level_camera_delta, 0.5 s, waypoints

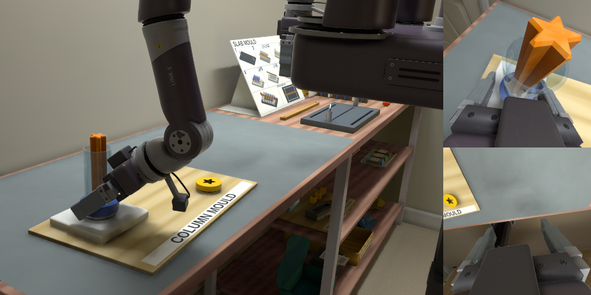R 184 165 1150, 0 100 0, 49 0 87, 94. L -207 358 769, -74 63 23, 30 0 95, 85. Base. Camera 410, 1 31 95, 100 -5 0

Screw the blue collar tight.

R501500500 L502496496500372502500 B500500500
